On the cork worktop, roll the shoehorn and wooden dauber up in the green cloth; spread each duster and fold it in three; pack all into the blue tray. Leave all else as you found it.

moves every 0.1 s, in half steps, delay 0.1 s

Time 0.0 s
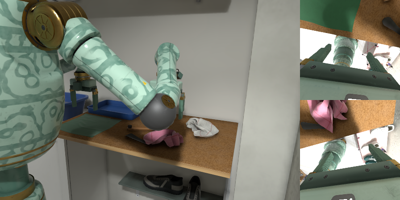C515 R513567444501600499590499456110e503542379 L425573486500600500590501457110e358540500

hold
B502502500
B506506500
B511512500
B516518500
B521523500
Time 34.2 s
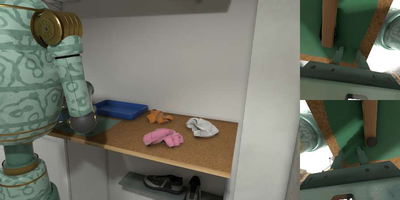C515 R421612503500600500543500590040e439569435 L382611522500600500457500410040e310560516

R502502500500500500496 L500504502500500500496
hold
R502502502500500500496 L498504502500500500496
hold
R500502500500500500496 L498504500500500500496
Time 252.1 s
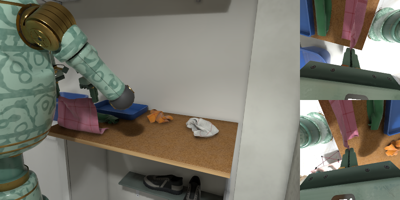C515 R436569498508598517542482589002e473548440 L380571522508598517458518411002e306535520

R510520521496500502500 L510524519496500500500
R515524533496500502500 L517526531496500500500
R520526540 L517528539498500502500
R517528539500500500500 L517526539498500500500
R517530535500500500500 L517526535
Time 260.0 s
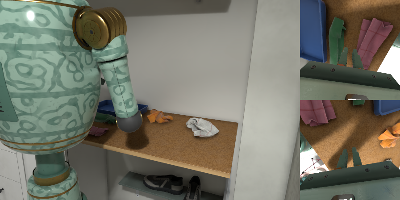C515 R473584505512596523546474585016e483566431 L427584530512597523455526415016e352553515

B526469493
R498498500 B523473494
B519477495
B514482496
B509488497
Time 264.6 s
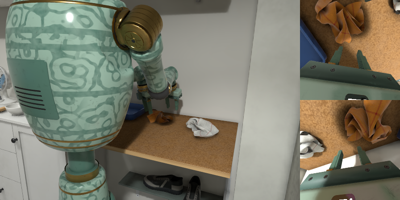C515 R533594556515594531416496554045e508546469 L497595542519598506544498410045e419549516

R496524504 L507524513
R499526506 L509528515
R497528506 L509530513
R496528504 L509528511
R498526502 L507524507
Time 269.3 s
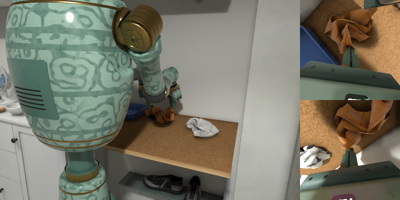C515 R533592554516593534439482577002e504549466 L498592551518597517525512404002e420546520

R509452485509534511500 L492450519516524505500
R511450485509534511500 L492448519516524505500
R509450485509532511500e504502496 L492448519514522505500
R509448487511532511500e506500497 L492448519514522505500
R509448487511530511500 L494448519514520505500
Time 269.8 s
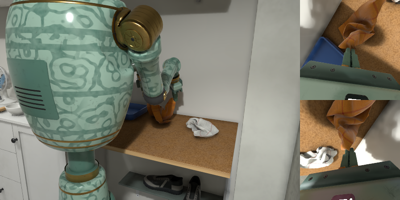C515 R536579550517591538468469590002e504551465 L496578557518595527503527404002e417543525

R505448490509528511500 L493450515512518505500
R503448490507526509500 L493448513510516505500
R505448492507522509500 L493446511510514505500
R505444492507522509500 L493444511510514505500
R503442490507524509500 L495440510510514505500
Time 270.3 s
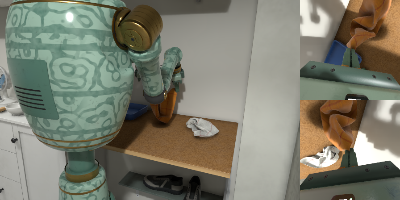C515 R538564547519589541495459591002e504550466 L494564561519592534486537408002e417538529

R501440490509524509500e515488511 L495440508510514505500
R501438490509522509500 L495440508510512503500
R503440490507520509500 L495442508510512503500
R501442492507520509500 L495442508508512505500
R501448494507520509500 L495446506508510505500
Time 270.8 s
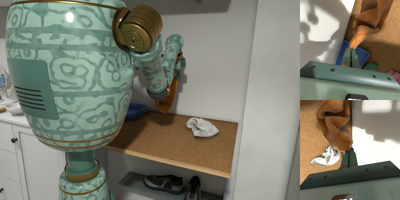C515 R538548545520588544518453586002e508546469 L493548563521589540473545415002e418533533

R501452494507518507500 L496450504508510503500
R501456494505514506500 L496456504506508501500
R501464494505512506500 L496466504506506501500
R502472496505510506500 L498472504504506502500
R500484496 L500484502502504502500
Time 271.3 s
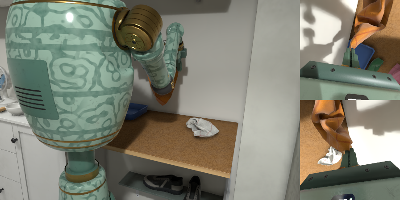C515 R539536543521587545534450579002e512541472 L491536565521587545465549420002e419527536

hold
hold
R500500500
hold
hold
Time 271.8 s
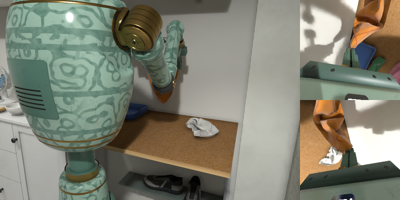C515 R539534543521586546537450578002e513540472 L492534566521587545463550421002e419526537

hold
hold
hold
hold
hold
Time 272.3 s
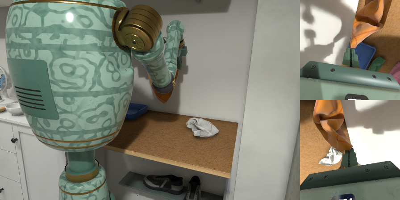C515 R539534543521586546537450578002e512540472 L492534566521587545463550421002e419526537

hold
hold
hold
hold
hold
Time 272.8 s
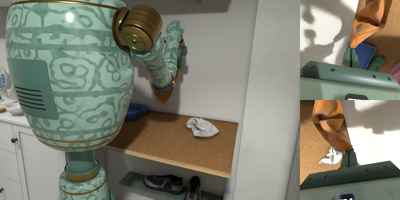C515 R539534543521586546537450578002e512540472 L492534566521587545463550421002e419526537

hold
hold
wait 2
R504498496 L494498499
R509496491e519500492 L488496501
R513494487e523500490 L484494501e483494512
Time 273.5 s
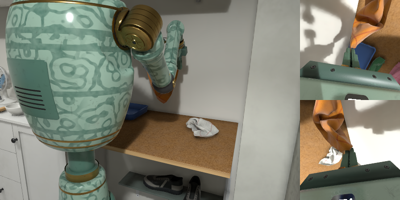C515 R539534543521586546537450578002e513540472 L491534566521587545463550422002e419526537

R515494487 L482494502e477488516
R513496489 L484494503e479488516
R509496491 L486496501e483488514
R505496494
hold
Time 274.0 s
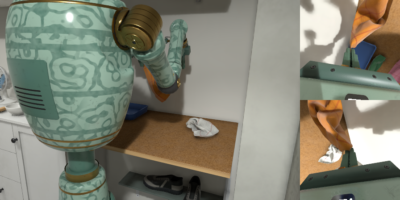C515 R543533540521586546537450578002e517540470 L487533566521587545463550421002e414523540

R500500498
hold
L498498500
hold
hold
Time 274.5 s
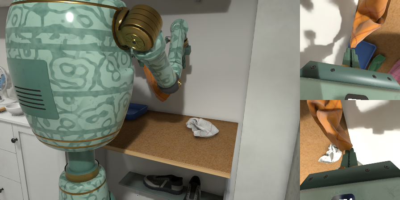C515 R543533540521586546537450578002e518540470 L487533566521587545463550421002e414523540

hold
hold
hold
R504510502 L498510504
R510522503 L499524510
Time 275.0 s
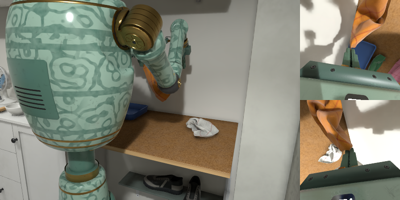C515 R543533540521586546537450578002e518540470 L487533566521587545463550421002e414523540

R515532507 L497532514
R517536507 L495536516
R519540506 L495540516
R518540504 L495542514
R516542503 L495542512
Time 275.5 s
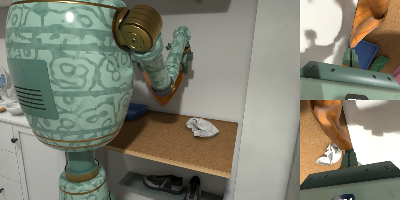C515 R547542541521587546537450578002e511543470 L486541570521587545463550421002e411528539

R514542501e487516489 L495542510
R508542495e489518485 L492542503
R503540488 L491542493
R498540480498502500500 L486540483
R494540472496502500500 L482540477498500502500
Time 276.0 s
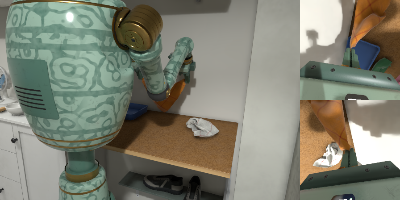C515 R550554541521586546537450578002e506548467 L485553572521587545463550421002e407533537

R491542465496500502500 L481542471496500502500
R489544461496500502500 L481542466494500503500
R489542461496500502500 L481542464
R487542463496500502500 L479542464496500502500
R487540465496500502500e487524467 L481540467496500502500
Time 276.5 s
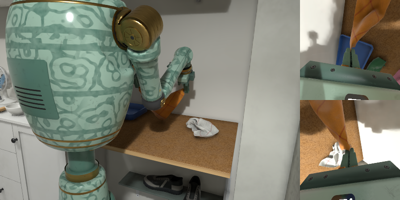C515 R548565532520588543538453580002e501555459 L480565564520588542462547420002e401540534

R487540465496500502500 L483540469496500502500
R489540467496500500500 L483540467496500502500
R487540465496500502500 L481540466496500502500
R485538465496500502500e495520460 L481538467496500502500
R485538465494500503500e506522453 L483538467496500502500
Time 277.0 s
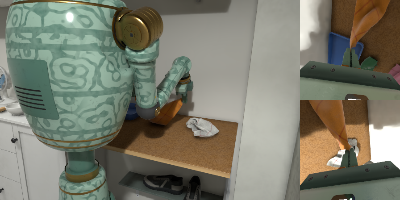C515 R544576523518590540538456581002e496561450 L475576555519590539462544418002e395546529

R487540463e498518456 L483538465496500502500
R487540465496500502500e485516461 L483538465496500502500
R485536465496500502500e489514461 L483538465496500502500
R485536465496500502500e491512461 L483536467496500500500
R485536467496500502500e495512460 L485534467496500500500
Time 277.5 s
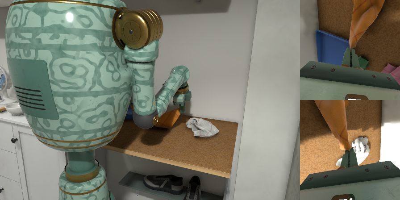C515 R540587513517592536539460583002e495566439 L470587546517592536461540417002e391551525

R485534469496500502500e493510464 L485534467494500503500
R485536467494500503500e487508467 L485536469494500503500
R485536467494500503500e491506465 L483536467496502502500
R485536467494502503500e489506465 L483536467496502502500
R485536467e485506467 L485536465494500503500
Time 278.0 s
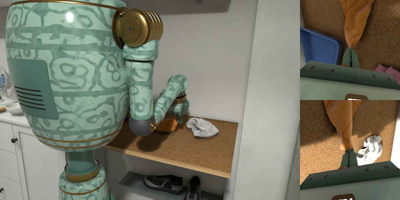C515 R537597504515593532539464585002e492569428 L466596538515593533460536416002e386555521

R485534469496500502500e491506465 L485534469494500503500
R485530471494500503500e495502468 L485530471496500502500
R488524475e492500477 L490524477496500502500
R490518483498500502500 L492518483
R495510490 L495510490
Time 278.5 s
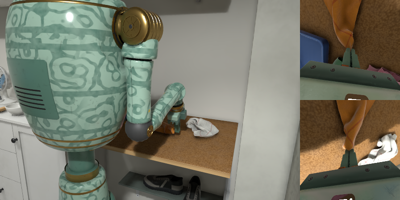C515 R533605496514595529541468586002e489569420 L462605530513595529460532414002e383557517

R500502498498500500500
hold
hold
hold
hold
R500500498500500500538
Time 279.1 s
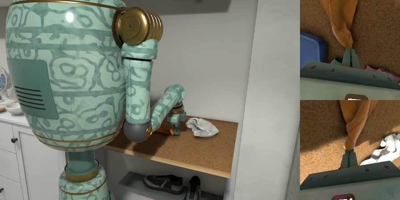C515 R532607495513595528541469586002e489569420 L462606528513595528460531414002e382557516

hold
hold
hold
hold
hold
R500486500500498500500
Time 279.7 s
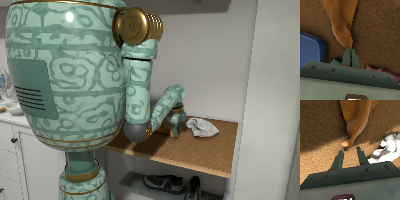C515 R532607495513595528541469586040e489569419 L462606528513595528460531414002e382557516

R500472498498498500500
R502464496496498500500
R502462496496496500500
R500464498496494500500
R498464504496492500500
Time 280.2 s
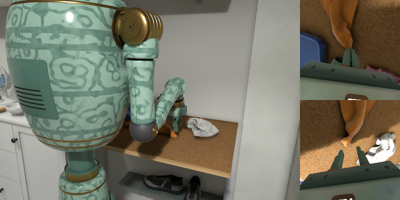C515 R533599494513596526538471588040e493570420 L462606528513595528460531414002e382557516

R494466519496486498500
R491468537495478494500
R487468553494472495500
R481470562494468495500e553482556
R480474566494466495500e543480559
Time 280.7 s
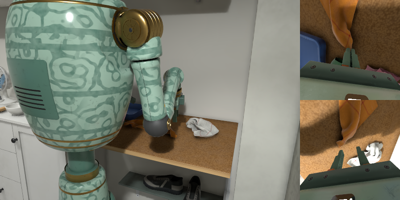C515 R530590504511597523521475595040e505568427 L462606528513595528460531414002e382557516

R480480566495466494500e527478560
R479488560495470494500e513480553
R477496556497474494500e502484548
R475500554498476496500
R475500554498476496500
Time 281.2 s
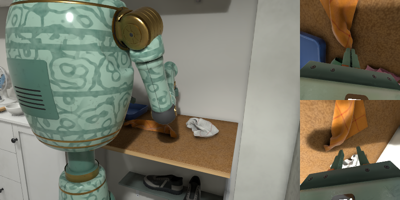C515 R524587520510597521492480598040e511562442 L462606528513595528460531414002e382558516

R475500554498476496500
R475500554498476496500
R474500552498478496500
R474500548498480496500
R476502544498480496500
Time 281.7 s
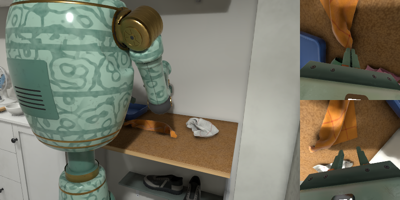C515 R518587535509598520470484594040e508557455 L462606528513595528460531414002e382558516

R479500540498482496500
R485500531500486498500
R488500523500490498500
R493500513
hold
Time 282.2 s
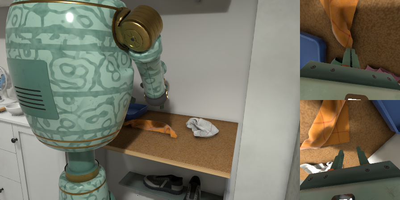C515 R513588544509598519457487590040e505552463 L462606528513595528460531414002e382558516

hold
hold
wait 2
R501514494494504503503
R501530486489510507500e504496504
R500540482485514509500
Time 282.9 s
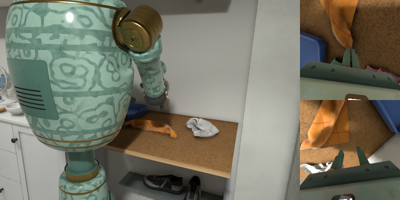C515 R513589544509598517459488590043e504551464 L462606528513595528460531414002e382558516

R502546482483516510500
R500548482483514510500
R498546482487512509500
R499536488492508505500
R499530492496504502500
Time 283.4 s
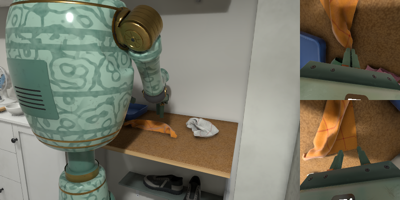C515 R514601539501600502471498596043e503549466 L462606529513595528460531414002e382558516

R502526496498502500500
R500522498
R500518500
R500518498
R500514498
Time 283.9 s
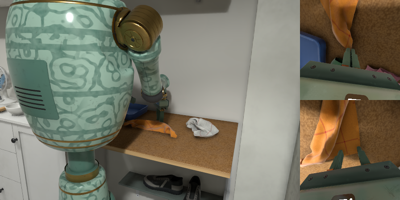C515 R514608538500600500473500596043e501549467 L462606528513595528460531414002e382558516

R500510498
R500504500
hold
hold
hold
